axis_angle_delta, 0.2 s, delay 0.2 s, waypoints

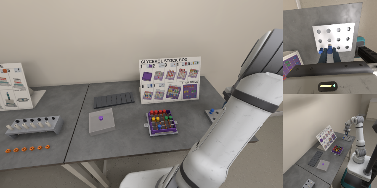R 384 -385 911, 0 0 -100, -100 1 0, 18. Base. Camera 6 139 1439, 73 -9 -68, -12 -99 0

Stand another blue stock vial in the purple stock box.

position: -0.8 9.3 1.9; rotation: 0.53 0.68 -0.51 0.5; gripper: 1.4
